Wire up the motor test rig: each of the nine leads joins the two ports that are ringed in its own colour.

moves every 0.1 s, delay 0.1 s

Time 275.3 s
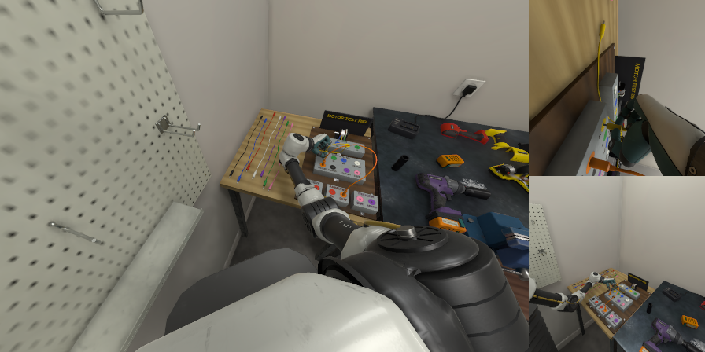C553 R575648394579558480531491595000t518536606i518556608m506545562r490543556l478542551e541617302 E478553

Rt501511495i502489493
Rt501507497i501492495r500501499
Ri502492495
hold
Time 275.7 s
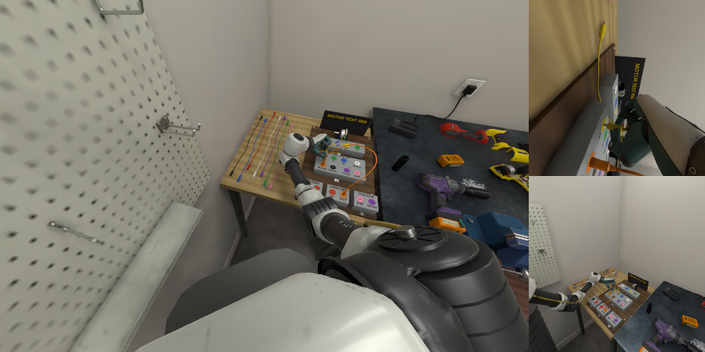C553 R575648394579559480530491595000t518536606i518556608m506545562r490544555l478542550e541617302 E478553

hold
hold
R499497499
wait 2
R499498499500501500500t502511494i502488492m500500501r500499501l500500501
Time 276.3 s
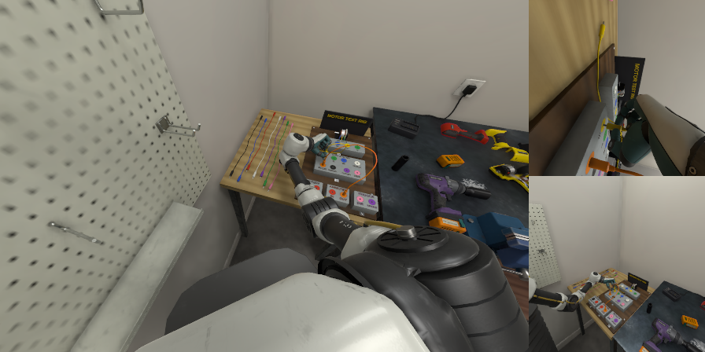C553 R575647394579559480531491595000t518536606i519556608m506545562r490544555l478542550e541617302 E478553

R499498499500502500500t502515491i503485489
R499499499500503500500i503485490
R499500499500504500500
R499501499500505500500m500500499r500501499l501500499
